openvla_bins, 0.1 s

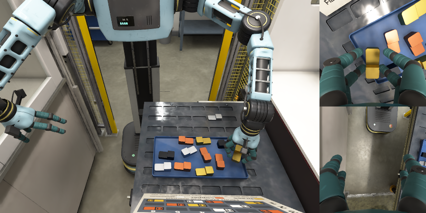R -387 80 621, 21 46 86, 97 -24 -10, 112, tips 19 -66 131, 19 66 131, -19 66 131, -19 -66 131. L 300 182 712, -1 76 65, -89 -31 35, 36, tips 19 27 131, 19 -26 131, -19 -21 130, -19 20 130. Base. Camera 721, -1 -71 -70

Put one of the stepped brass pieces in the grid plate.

128 128 128 128 128 128 255 128 128 128 128 128 128 128 128 128 128 128 128 131 112 143 127 142 141 84 128 128 128 128 128 128 128 128 128 128 128 128 128 128 128
